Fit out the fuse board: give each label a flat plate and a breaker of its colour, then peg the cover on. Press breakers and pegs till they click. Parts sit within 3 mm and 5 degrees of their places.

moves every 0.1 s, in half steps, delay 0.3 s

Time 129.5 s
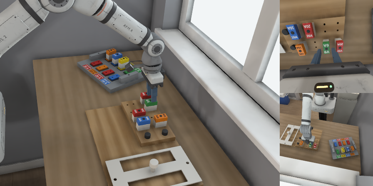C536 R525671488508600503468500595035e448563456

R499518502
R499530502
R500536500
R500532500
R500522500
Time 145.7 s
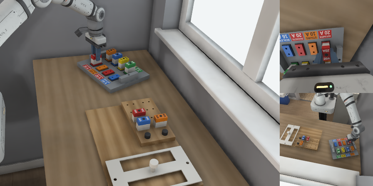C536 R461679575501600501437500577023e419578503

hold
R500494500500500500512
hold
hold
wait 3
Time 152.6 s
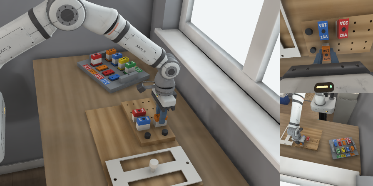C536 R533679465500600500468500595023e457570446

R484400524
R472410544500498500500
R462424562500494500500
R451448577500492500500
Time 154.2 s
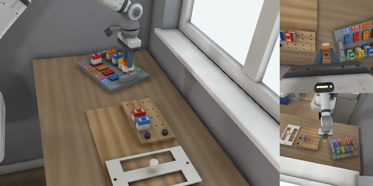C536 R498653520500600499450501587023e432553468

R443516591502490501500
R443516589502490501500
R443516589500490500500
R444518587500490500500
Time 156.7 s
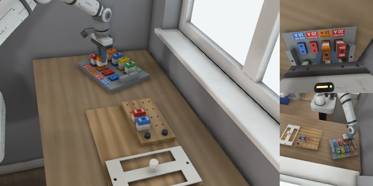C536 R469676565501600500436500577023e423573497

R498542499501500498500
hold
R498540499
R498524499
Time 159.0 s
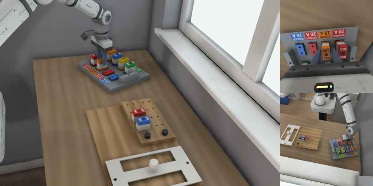C536 R469678565501600501436500577035e423573497

R519408460
R530428436498506499500
R538452417498512499500
R544480405500514500500
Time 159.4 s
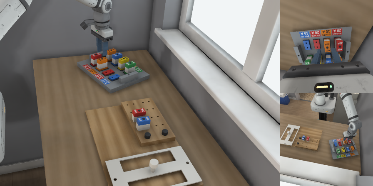C536 R470663563501600501436500577035e421565493

R547500401500512500500
R547514401499512502500
R545518401498512501500
R545518401498512499500
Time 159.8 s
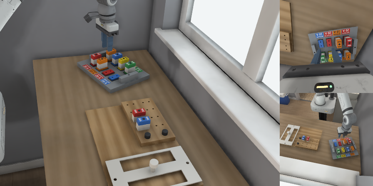C536 R477651547501600501442500581035e422555481

R545516401500510500500
R547518401500510500500
R547518401498512499500
R545518401498512499500
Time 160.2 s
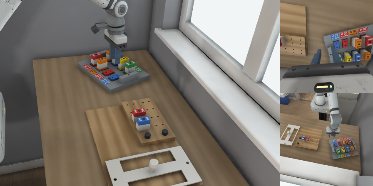C536 R487655526501600500449500586035e426551471

R545518401500510500500
R547518401500510500500
R545518401498512499500
R544518403498512499500
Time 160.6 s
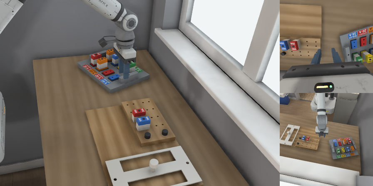C536 R497659504500600500457500590035e431549462

R543518407500510500500
R535524425500508500500
R524530449498506499500
R511532476
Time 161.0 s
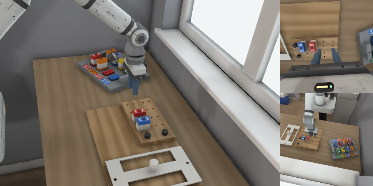C536 R507663483500600500464500593035e437550453

R504528493
R498518499
R498508499
hold
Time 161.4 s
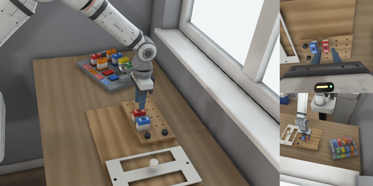C536 R513669471500600500468500595035e443554448

hold
hold
R500508500
R500518500
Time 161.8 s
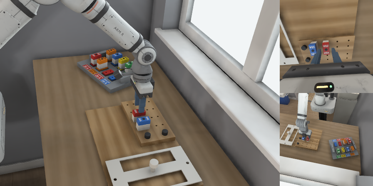C536 R513671471500600500468500595035e444555448

R501530498
R500536500
R500532500
R500522500
R498512499
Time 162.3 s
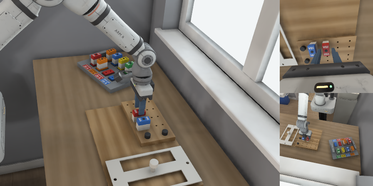C536 R513675471500600500468500595035e445556449

hold
hold
R500498500500500500465
hold
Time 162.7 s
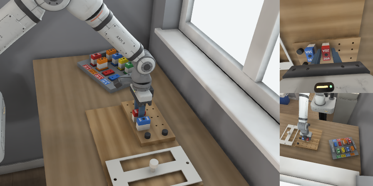C536 R513680471500600500468500595035e447559449

hold
hold
hold
hold
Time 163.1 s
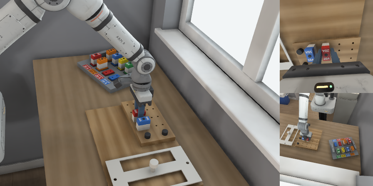C536 R513680471500600500468500595024e447559449

R500486500
R500470500
R498442501
R496418505
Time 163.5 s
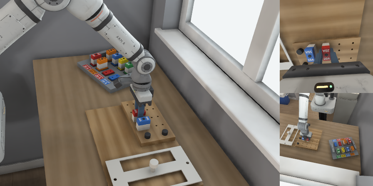C536 R513680471500600500468500595023e447559449

R492400519
R486400533500498500500
R474416557500494500500
R466436577500490500500
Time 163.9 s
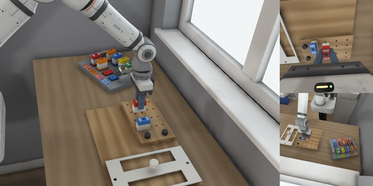C536 R513666472501600500468500595023e443553448

R461466595500486500500
R459492600501486502500
R458512602501486502500
R458520602500486500500
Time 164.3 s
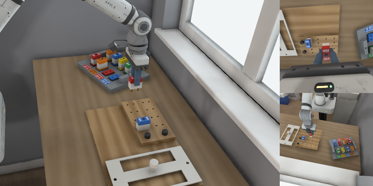C536 R507650485501600500463501593023e433546451

R456526602500486500500
R456526602502488501500
R459528600502488501500
R459526600500488500500
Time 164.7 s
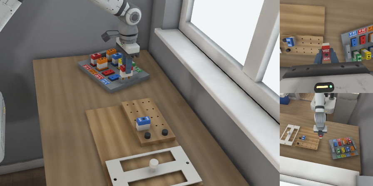C536 R498653508500600499453501588023e430548461

R456526602500488500500
R457526600502488501500
R458526598502488499500
R461528595502488499500
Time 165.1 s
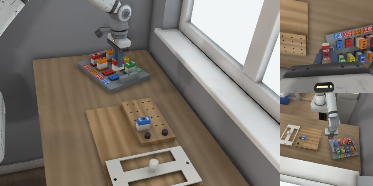C536 R488659529500600499446501584023e429554473

R468532578500490500500
R477536556500492500500
R489534528
R495528509
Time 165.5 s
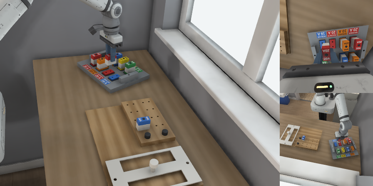C536 R480665550500600500438500579023e426562485

R500516500
R501508498
hold
hold
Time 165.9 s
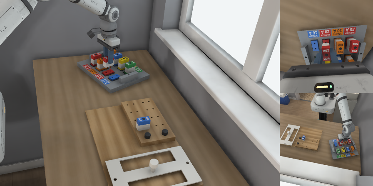C536 R477672555501600500436500577023e426568491

hold
R498506499
R498512499502500501500
R500516500
R500516500
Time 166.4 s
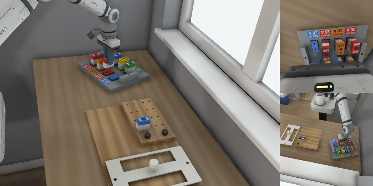C536 R477672555501600500436500577023e427569491

R500520500
R500524500
R500532500
R500536500
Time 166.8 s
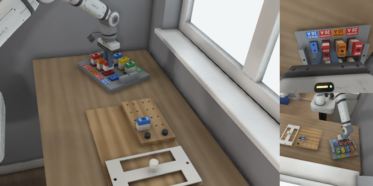C536 R477676555500600501436500577023e427570492

R498536499
R498542499
R498544499
R498540499
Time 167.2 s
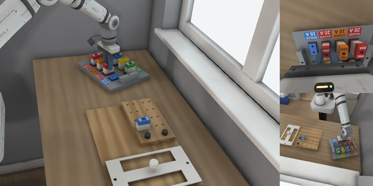C536 R477680555500600501436500577023e428572493

R498526499
R498512499
R498504499
R498500499
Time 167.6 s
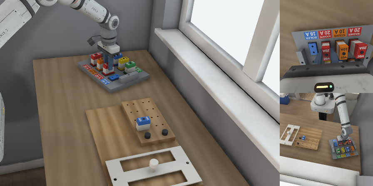C536 R477680555500600501436500577023e429573493

R498498499
R498496499
hold
hold
R498496499500500500512
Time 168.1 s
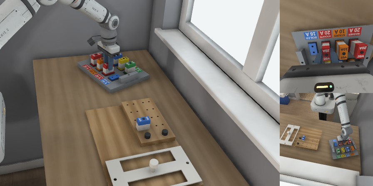C536 R477680555500600501436500577023e428572493

hold
hold
hold
hold
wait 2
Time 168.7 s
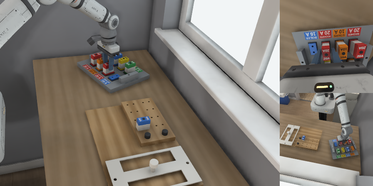C536 R477679555500600501436500577035e428571493

hold
R500488500
R501472498
R501444496
R502422492
R508406480
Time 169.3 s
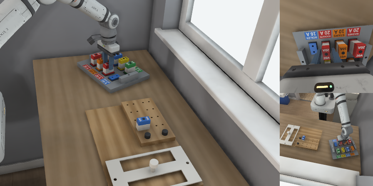C536 R477677555500600501436500577035e428571493

R516406461500502500500
R526426435500506500500
R535452414500512500500
R540480403498514499500
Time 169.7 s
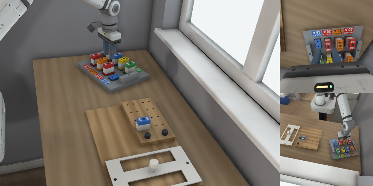C536 R479660552501600501436500577035e425563488

R541500400498512499500
R541512400499510502500
R542516398499512502500
R542518398498512499500
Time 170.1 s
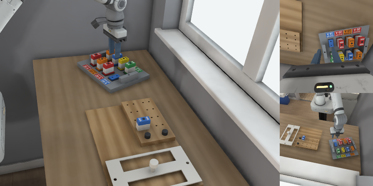C536 R486652534501600501443500582035e425553476

R541518400498510499500
R541516400500510500500
R542518398500512500500
R542518398498512499500
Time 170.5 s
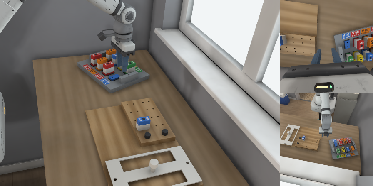C536 R495656512500600500450500587035e429550466

R541518400498510499500
R541518400500510500500
R540516397500510500500
R539516399498512499500
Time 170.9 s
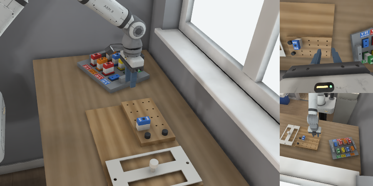C536 R504659490500600500457500590035e434549456

R539518405498510499500
R531524426498508499500
R520530448500506500500
R510532474
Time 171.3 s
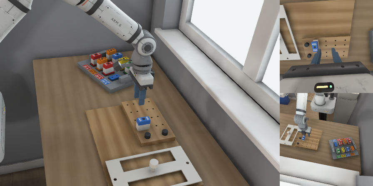C536 R513663469500600500465500594035e440550447

R505528491
R500518500
R499508502
hold
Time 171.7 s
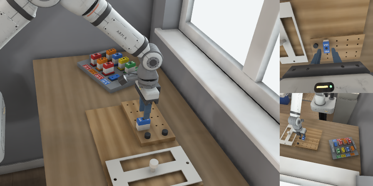C536 R517670459500600500468500595035e445554442

hold
hold
hold
R498508499
R498518501
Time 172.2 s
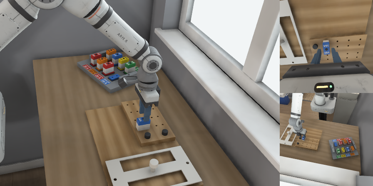C536 R517671459500600500468500595035e446555442

R498530501
R500536500
R500532500
R500522500
R498510499
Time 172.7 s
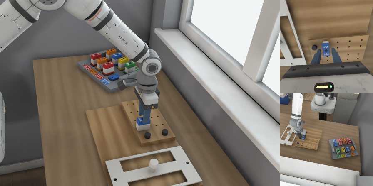C536 R517675459500600500468500595035e447557442

hold
R500500500
R500500500500500500465
hold
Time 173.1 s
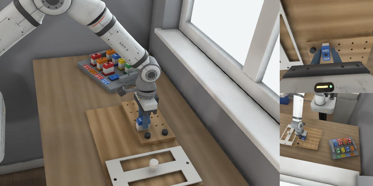C536 R517680459500600500468500595035e449559443

hold
hold
hold
hold
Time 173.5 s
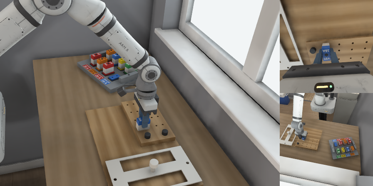C536 R517680459500600500468500595024e449559443

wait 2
R500486500
R500468500
R499442502
R496420505
R492402519
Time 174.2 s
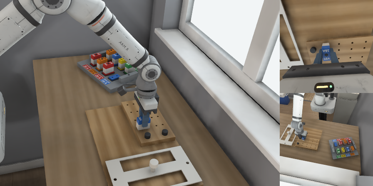C536 R517678459500600500468500595023e449559443

R485398535
R478414558500496500500
R472436579500490500500
R467466594500486500500
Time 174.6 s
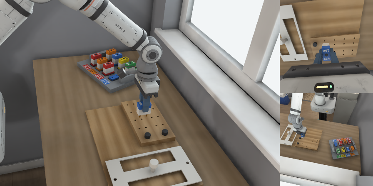C536 R516661462500600500468500595023e442551442

R464492604500486500500
R462512605500486500500
R462522603500486500500
R463526602502486501500
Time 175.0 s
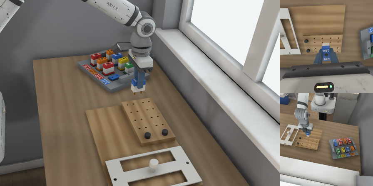C536 R510649480500600500461500592023e434546448

R465528602502488501500
R464528604500488500500
R462528603500488500500
R463526602502488501500
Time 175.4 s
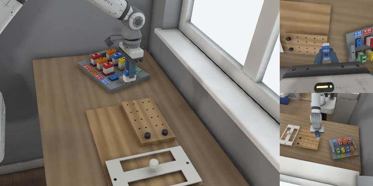C536 R501654502500600500452500587023e432548459

R463526602502488501500
R463526602500488500500
R464528598500488500500
R472532579502490501500
